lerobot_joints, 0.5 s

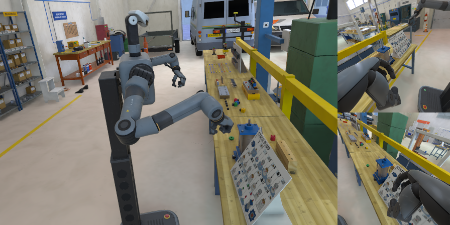R joints -27 54 28 129 88 -72 -2, 396 -365 379, -13 34 -93, 94 34 -1, 8, tips 17 29 108, 26 64 109, 6 44 75, -13 40 67. L joints -33 68 33 119 118 -84 -33, 330 380 394, -33 -28 -90, -64 77 0, 10, tips 18 -28 108, 26 -65 109, 6 -44 74, -13 -40 67. Torso joints 913. Base. Camera 46 -1383 933, 11 92 -38, 99 -14 -7
{"right_j1.pos": -27.2, "right_j2.pos": 54.0, "right_j3.pos": 27.9, "right_j4.pos": 129.0, "right_j5.pos": 87.6, "right_j6.pos": -72.3, "right_j7.pos": -1.7, "right_grip.pos": 9, "right_thumb_x.pos": 17.3, "right_thumb_y.pos": 29.1, "right_thumb_z.pos": 107.6, "right_index_x.pos": 25.5, "right_index_y.pos": 64.0, "right_index_z.pos": 108.7, "right_middle_x.pos": 5.6, "right_middle_y.pos": 43.6, "right_middle_z.pos": 74.8, "right_ring_x.pos": -13.1, "right_ring_y.pos": 39.9, "right_ring_z.pos": 66.7, "left_j1.pos": -32.8, "left_j2.pos": 68.3, "left_j3.pos": 33.2, "left_j4.pos": 119.1, "left_j5.pos": 117.9, "left_j6.pos": -83.9, "left_j7.pos": -33.2, "left_grip.pos": 11, "left_thumb_x.pos": 17.7, "left_thumb_y.pos": -27.6, "left_thumb_z.pos": 108.0, "left_index_x.pos": 25.6, "left_index_y.pos": -64.9, "left_index_z.pos": 109.0, "left_middle_x.pos": 5.6, "left_middle_y.pos": -43.6, "left_middle_z.pos": 74.4, "left_ring_x.pos": -13.1, "left_ring_y.pos": -40.5, "left_ring_z.pos": 66.5, "t1.pos": 913.2, "forward.pos": 0.0, "left.pos": 0.0, "turn_left.pos": 0.0}

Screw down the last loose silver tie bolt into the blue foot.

{"right_j1.pos": -5.4, "right_j2.pos": 59.1, "right_j3.pos": 1.7, "right_j4.pos": 120.6, "right_j5.pos": 64.5, "right_j6.pos": -62.9, "right_j7.pos": 19.0, "right_grip.pos": 10, "right_thumb_x.pos": 17.2, "right_thumb_y.pos": 28.5, "right_thumb_z.pos": 107.8, "right_index_x.pos": 25.6, "right_index_y.pos": 64.4, "right_index_z.pos": 108.8, "right_middle_x.pos": 5.6, "right_middle_y.pos": 44.1, "right_middle_z.pos": 74.3, "right_ring_x.pos": -13.1, "right_ring_y.pos": 39.9, "right_ring_z.pos": 67.0, "left_j1.pos": -32.5, "left_j2.pos": 68.4, "left_j3.pos": 32.9, "left_j4.pos": 118.9, "left_j5.pos": 118.0, "left_j6.pos": -83.9, "left_j7.pos": -33.2, "left_grip.pos": 11, "left_thumb_x.pos": 18.0, "left_thumb_y.pos": -27.5, "left_thumb_z.pos": 108.0, "left_index_x.pos": 26.1, "left_index_y.pos": -65.0, "left_index_z.pos": 109.0, "left_middle_x.pos": 5.6, "left_middle_y.pos": -43.7, "left_middle_z.pos": 74.4, "left_ring_x.pos": -13.2, "left_ring_y.pos": -40.4, "left_ring_z.pos": 66.1, "t1.pos": 913.2, "forward.pos": 0.1, "left.pos": 0.0, "turn_left.pos": 0.0}
